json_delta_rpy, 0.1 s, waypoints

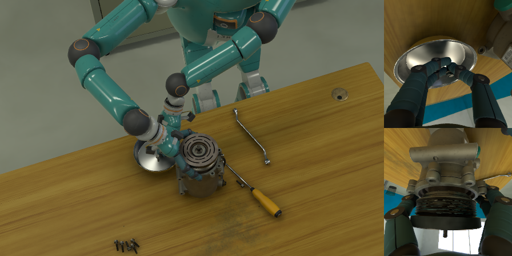R 599 -271 153, 21 62 -75, -97 25 -6, 111, tips 0 -66 146, 12 66 147, -12 60 147. L 481 -347 41, 34 -34 -88, 94 21 28, 0, tips 0 9 144, 12 -2 145, -12 -6 147. Camera 1522 -479 1729, -54 12 -83, 28 96 -4

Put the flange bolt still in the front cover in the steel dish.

{"right": {"position": {"x": -0.5, "y": 0.4, "z": 0.2}, "rotation": {"roll": -0.1, "pitch": 0.0, "yaw": 0.7}, "grip": 0.77, "thumb": {"thumb_x": 0.0, "thumb_y": 30.1, "thumb_z": 2.0}, "index": {"index_x": 0.0, "index_y": -15.6, "index_z": 3.8}, "middle": {"middle_x": 0.0, "middle_y": -22.0, "middle_z": 1.4}}, "left": {"position": {"x": -0.5, "y": 0.8, "z": -0.9}, "rotation": {"roll": 0.0, "pitch": 0.1, "yaw": -0.5}, "thumb": {"thumb_x": 0.0, "thumb_y": -3.2, "thumb_z": -1.0}, "index": {"index_x": 0.0, "index_y": 0.0, "index_z": -0.1}, "middle": {"middle_x": 0.0, "middle_y": 5.1, "middle_z": -2.1}}}
